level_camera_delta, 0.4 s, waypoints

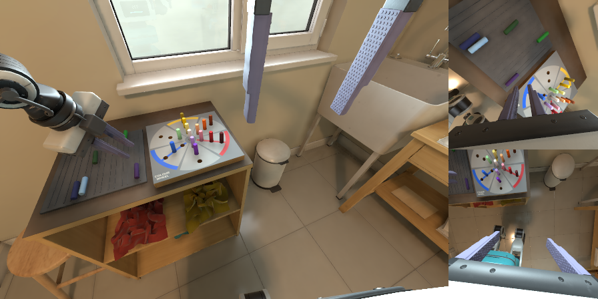R 105 126 210, 0 100 0, 99 0 15, 128. L -281 334 332, 13 92 38, 15 -40 90, 24. Base. Camera 451, 0 71 70, 100 0 0

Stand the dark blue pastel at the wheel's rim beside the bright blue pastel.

R500500500500500500500 L390511427517560576500 B500500500
